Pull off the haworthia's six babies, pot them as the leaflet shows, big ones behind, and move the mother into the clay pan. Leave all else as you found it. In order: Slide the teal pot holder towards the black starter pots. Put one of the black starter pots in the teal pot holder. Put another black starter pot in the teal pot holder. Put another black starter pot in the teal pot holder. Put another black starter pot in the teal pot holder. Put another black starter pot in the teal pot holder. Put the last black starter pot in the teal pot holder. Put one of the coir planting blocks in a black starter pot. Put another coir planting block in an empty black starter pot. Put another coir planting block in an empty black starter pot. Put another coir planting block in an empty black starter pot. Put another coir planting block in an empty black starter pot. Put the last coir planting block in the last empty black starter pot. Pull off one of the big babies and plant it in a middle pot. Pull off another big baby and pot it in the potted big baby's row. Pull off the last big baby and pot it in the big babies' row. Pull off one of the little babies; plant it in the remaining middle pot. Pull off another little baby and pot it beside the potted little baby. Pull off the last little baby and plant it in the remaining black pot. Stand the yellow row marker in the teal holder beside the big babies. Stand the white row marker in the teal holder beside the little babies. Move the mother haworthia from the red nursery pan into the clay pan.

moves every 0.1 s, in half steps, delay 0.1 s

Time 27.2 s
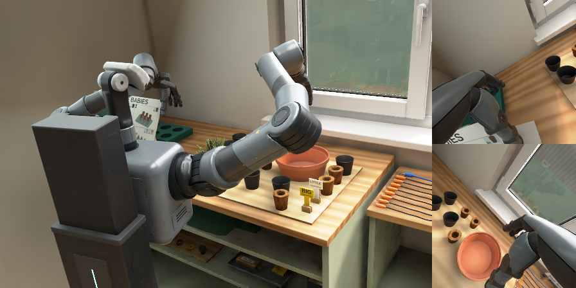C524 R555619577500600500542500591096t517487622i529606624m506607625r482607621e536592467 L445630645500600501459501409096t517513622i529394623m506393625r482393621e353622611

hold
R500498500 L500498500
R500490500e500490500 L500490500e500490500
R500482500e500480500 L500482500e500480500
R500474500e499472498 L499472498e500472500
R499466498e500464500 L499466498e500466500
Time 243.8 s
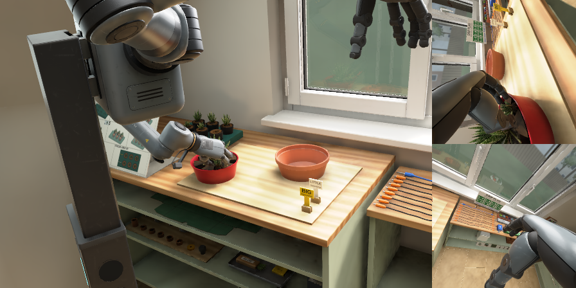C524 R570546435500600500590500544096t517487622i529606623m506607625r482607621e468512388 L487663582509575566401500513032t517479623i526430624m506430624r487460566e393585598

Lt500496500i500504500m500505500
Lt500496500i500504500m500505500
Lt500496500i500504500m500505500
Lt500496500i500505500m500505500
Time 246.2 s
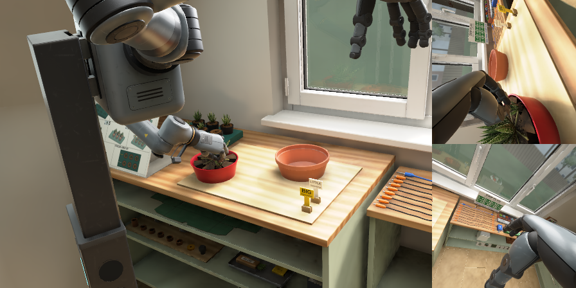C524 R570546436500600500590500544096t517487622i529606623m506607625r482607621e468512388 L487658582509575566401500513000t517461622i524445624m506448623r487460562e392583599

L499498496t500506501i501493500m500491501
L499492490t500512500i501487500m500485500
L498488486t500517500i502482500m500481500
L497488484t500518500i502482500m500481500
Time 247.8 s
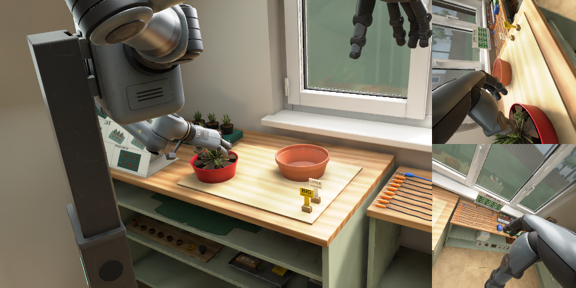C524 R570546435500600500590500544096t517487622i529606623m506607625r482607621e468512388 L485649571509575566401500514054t517488623i527418625m506418625r487460567e390586596

hold
L505508509501498502500t500494500i500504500m500504500
L507518517501494502500t500493500i500505500m500505500
L509524522500492500500i500505500m500505500
L509530527500490500500t500496500i500505500m500505500
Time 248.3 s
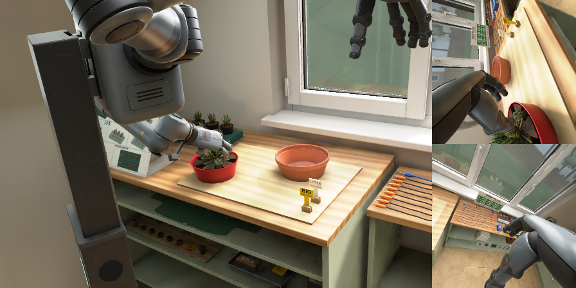C524 R570546435500600500590500544096t517487622i529606623m506607625r482607621e468512388 L486652573507575566401500511045t517483624i526422625m506422625r487460567e391587595

L507532529500490500500t500497500i500505500m500505500
L505530530500492500500t500497500i500505500m500505500
L503530528t500497500i500505500m500505500e511500509
L502530527t500496500i500505500m500505500
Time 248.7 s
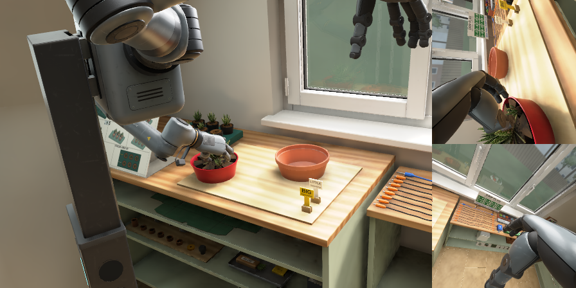C524 R570546435500600500590500544096t517487622i529606623m506607625r482607621e468512388 L488660580502575567400500504034t517479624i526428625m506428625r487460567e393589595

L501524523t500496500i500505500m500505500
L500514515t500496500i500505500m500505500
L500506506t500496500i500505500m500505500
Lt500496500i500505500m500505500
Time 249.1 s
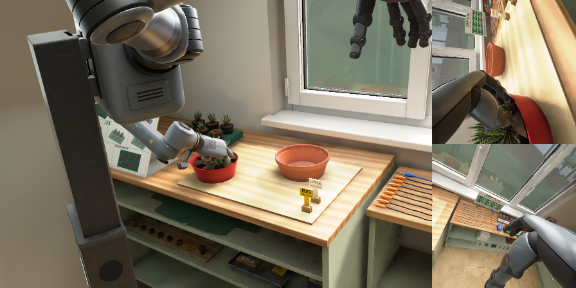C524 R570545436500600500590500544096t517487622i529606623m506607625r482607621e468512388 L488663584502575567400499504025t517475624i525434625m506434625r487460567e394588596

L500500500t500496500i500505500m500505500
Lt500496500i500501500m500505500
Lt500495500i500499500m500503500
Lt500499500i500501500m500501500
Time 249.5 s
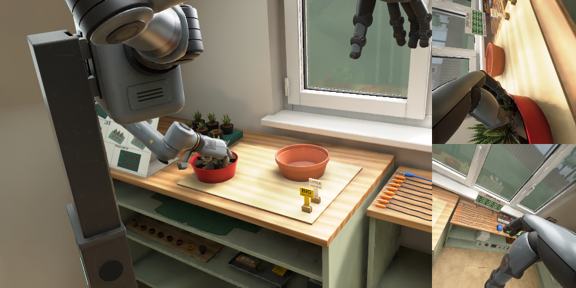C524 R570546435500600500590500544096t517487622i529606623m506607625r482607621e468512388 L488663584503575567400500504016t517471624i525437625m506439625r487460567e394588596

Lt500494498i500506499m500504498r500500499
Lt501487496i499510497m500507496r500500497
Lt501482494i499511496m500510495
Li499508497m500509496r500500497
Lt501492498i500503499m500507498r500500497
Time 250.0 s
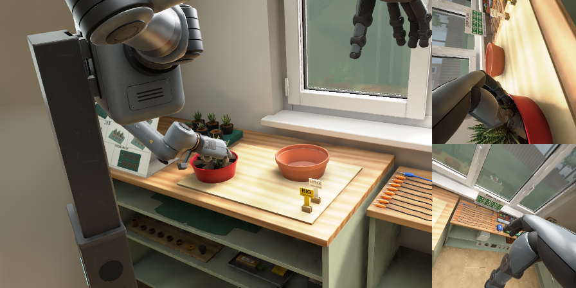C524 R570546435500600500590500544096t517487622i529606623m506607625r482607621e468512388 L488663584503575567400499504008t517466623i524443623m506440624r487460565e394588596

Lt502493498i500501500m500507498r500500497
L500498500t502491497i500502500m500508497r500500497
L500496500t502488496i500503499m500509496r500500497
L500492500
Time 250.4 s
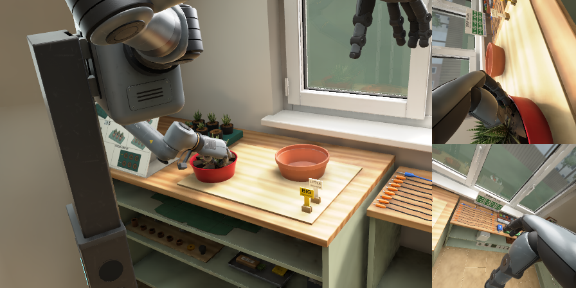C524 R570546435500600500590500544096t517487622i529606623m506607625r482607621e468512388 L488663584503575567400499505004t517464622i524446623m506442624r487460561e394588596

L498486501t501488497i500504499m500509497r500499498
L498484501t500492498i500503500m500508497r500499498
L500484500t500495499i500502500m500507498
L500486500m500507497r500499499
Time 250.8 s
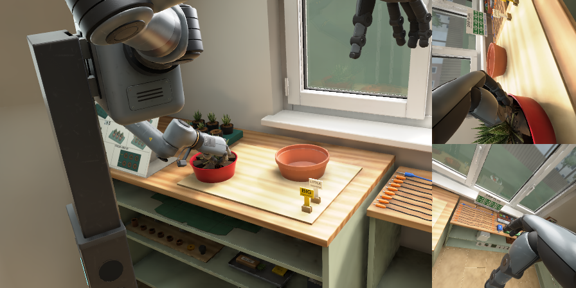C524 R570545436500600500590500544096t517487622i529606623m506607625r482607621e468512388 L488661584503575566400500504001t518462622i524447623m506443624r487459558e393587597

L500490500t500492498i500503499m500508497
L500494500r500499499
hold
hold
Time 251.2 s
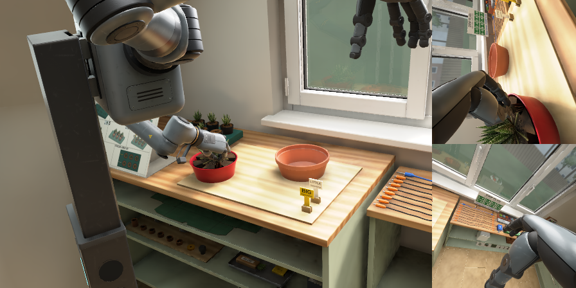C524 R570546436500600500590500544096t517487622i529606623m506607625r482607621e468512388 L488658584503575567400500504001t518463623i524447623m506444625r487458557e392586597

Lt499491497i500504499m500508496r500499500
L499498498
L501482496
L500462494
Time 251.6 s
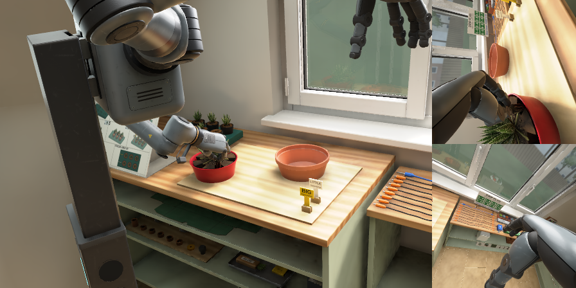C524 R570546436500600500590500544096t517487622i529606623m506607625r482607621e468512388 L488657584503575567400500504001t518463623i524448623m506444625r486457557e392586597

L503448489
L507440481
L519442479e513508500
L536446482e529520499
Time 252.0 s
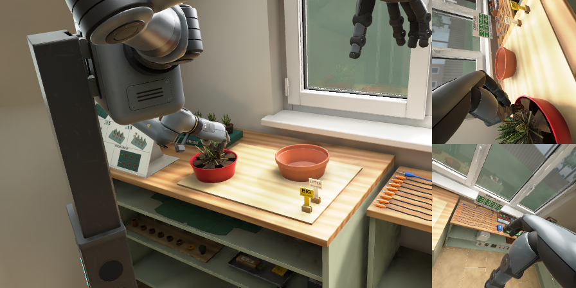C524 R569545436500600500590500544096t517487622i529606623m506607625r482607621e468512388 L489646581503575566400500504001t517463623i524448623m506444625r486457557e391585597

L563448488e549534495
L585448496
L587450510
L577454526
